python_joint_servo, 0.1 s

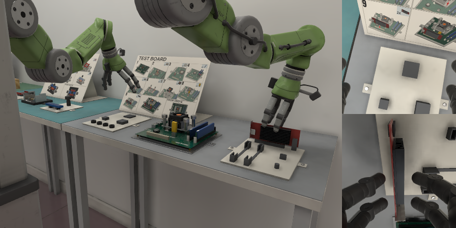R joints 17 26 28 43 149 126 -60, 596 -299 962, 0 24 -97, -100 -1 0, 32, tips 18 -24 147, 18 24 146, -18 23 146, -18 -23 146. L joints 17 -4 36 86 145 114 -134, 565 334 1020, 42 8 -90, 18 -98 0, 126, tips 19 74 146, 18 -74 146, -18 -74 146, -18 74 146. Torso joints 840. Base. Camera -232 -488 1192, 79 56 -25, 58 -82 1
right.servo_j([0.304, 0.457, 0.483, 0.758, 2.597, 2.204, -1.054])
right.gripper.move(0.032)
right.move_thumb(0.018, -0.024, 0.147)
right.move_index(0.018, 0.024, 0.146)
right.move_middle(-0.018, 0.023, 0.146)
right.move_ring(-0.018, -0.023, 0.146)
left.servo_j([0.303, -0.069, 0.633, 1.502, 2.538, 1.988, -2.335])
left.gripper.move(0.126)
left.move_thumb(0.019, 0.074, 0.146)
left.move_index(0.018, -0.074, 0.146)
left.move_middle(-0.018, -0.074, 0.146)
left.move_ring(-0.018, 0.074, 0.146)
torso.move(0.840)
base.move(0.000, 0.000, 0.000)

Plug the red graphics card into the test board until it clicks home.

right.servo_j([0.304, 0.471, 0.440, 0.751, 2.631, 2.143, -1.026])
right.gripper.move(0.033)
right.move_index(0.018, 0.024, 0.147)
left.move_thumb(0.019, 0.074, 0.147)
